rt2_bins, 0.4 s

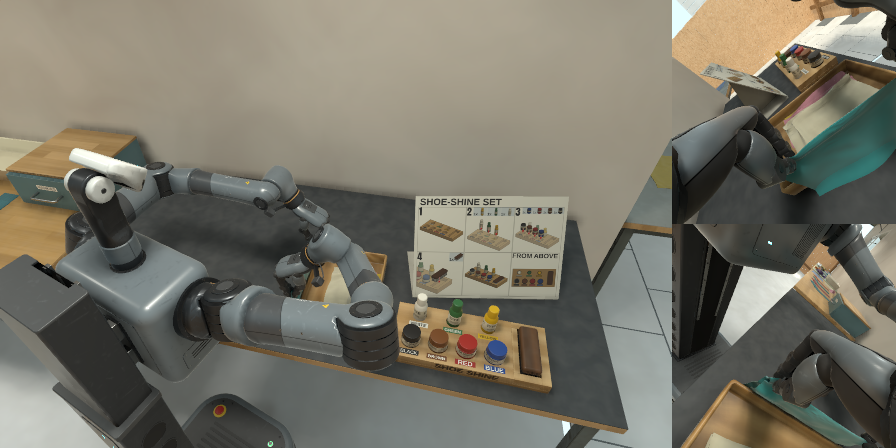R 318 -172 126, 0 3 -100, -27 96 3, 0, tips 18 37 123, 24 52 125, 6 46 124, -14 43 56. L 516 -127 126, 0 -3 -100, -27 96 -2, 0, tips 18 -33 122, 23 -46 124, 6 -40 121, -14 -43 56. Base. Camera -230 -667 994, 64 40 -66, 51 -86 -3

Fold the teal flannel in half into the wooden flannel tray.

0 135 102 119 128 128 129 255 128 128 128 128 128 128 128 128 128 128 128 128 136 101 119 128 128 128 255 128 128 128 128 128 128 128 128 128 128 128 128 128 128 128
